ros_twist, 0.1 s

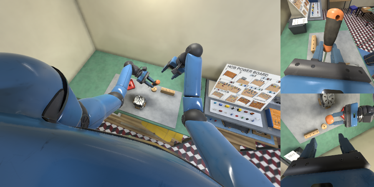R 604 70 325, 1 37 -93, 2 93 37, 69. L 576 151 187, -1 -88 -48, -98 10 -17, 27. Base. Head 25 60. Camera 90 29 912, 45 21 -87, 43 -90 0

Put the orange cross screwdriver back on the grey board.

right_twist: {linear: {x: 0.090, y: -0.168, z: 0.064}, angular: {x: 0.00, y: 0.00, z: -0.30}}
right_gripper: {position: 0.094}
left_twist: {linear: {x: -0.015, y: -0.044, z: -0.040}, angular: {x: 0.33, y: -0.80, z: -0.82}}
left_gripper: {position: 0.014}
cmd_vel: {linear: {x: 0.000, y: 0.000}, angular: {z: 0.00}}
head: {pan: 0.00, tilt: 0.00}
